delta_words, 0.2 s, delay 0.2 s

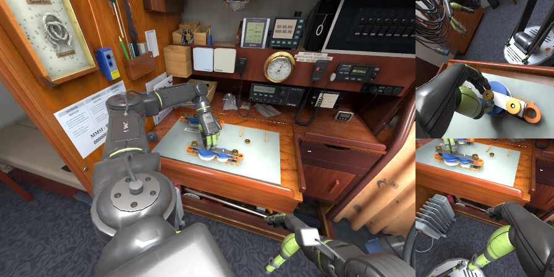R 155 465 164, -51 86 5, 29 12 95, 96, tips 15 -12 123, 21 106 124, 4 106 125, -13 107 122, -28 104 102. L -2 457 530, 1 100 0, -48 1 88, 19, tips 16 -29 124, 23 -63 125, 6 -62 125, -10 -43 56, -22 -42 51. Base. Head 59 38. Camera 528, 0 62 78, 100 0 0

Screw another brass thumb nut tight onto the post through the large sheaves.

R left 1 near 1 L left 1 up 2 near 1 ccw 44 open 9t500504500i500495500m500495500r500501500l500500500 B500500500
